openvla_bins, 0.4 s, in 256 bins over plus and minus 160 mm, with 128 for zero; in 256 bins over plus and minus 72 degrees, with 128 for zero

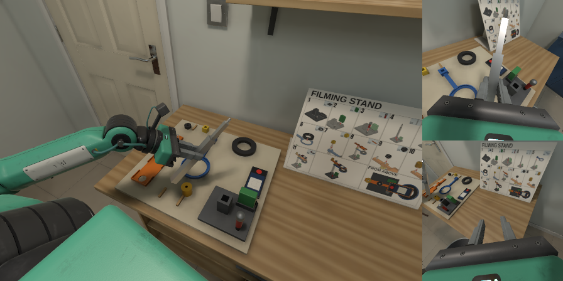R 459 190 275, -15 -6 99, 98 -12 14, 36. L -40 36 582, 82 26 50, 24 65 -72, 19. Base. Head 34 42. Camera 600, 0 -74 -67

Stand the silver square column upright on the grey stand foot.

128 128 128 128 128 128 84 147 129 104 131 156 127 0 128 128 128 128 128
